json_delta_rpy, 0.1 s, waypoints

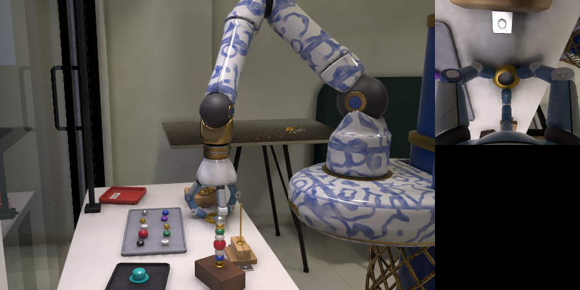R 397 4 2, 0 -1 -100, -90 44 0, 40, tips 0 -31 133, 25 11 131, -23 11 130. Base. Camera 550 915 385, -16 -96 -22, -99 17 0

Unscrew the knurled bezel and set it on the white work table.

{"arm": {"position": {"x": -0.1, "y": -0.3, "z": -4.7}, "rotation": {"roll": -0.1, "pitch": 0.0, "yaw": 0.1}, "grip": 0.32, "thumb": {"thumb_x": 0.0, "thumb_y": -2.7, "thumb_z": 2.7}, "index": {"index_x": 2.8, "index_y": 1.1, "index_z": -0.1}, "middle": {"middle_x": -2.5, "middle_y": 1.0, "middle_z": 0.5}}, "base": {"forward": 0.0, "left": -0.3, "turn_left": 0.0}}
